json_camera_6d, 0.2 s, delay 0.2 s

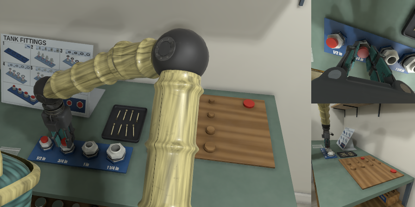R -326 129 1051, 0 73 68, 99 10 -11, 29. Base. Camera 869, -1 -74 -67
{"arm": {"position": [-0.326, 0.129, 1.051], "rotation": [0.148, -0.673, 0.725, 0.989, 0.098, -0.111], "gripper": 0.029}, "base": [0.000, 0.000, 0.000]}

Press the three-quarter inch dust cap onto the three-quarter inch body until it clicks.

{"arm": {"position": [-0.325, 0.141, 1.061], "rotation": [0.147, -0.667, 0.730, 0.989, 0.091, -0.116], "gripper": 0.020}, "base": [0.000, 0.000, 0.000]}
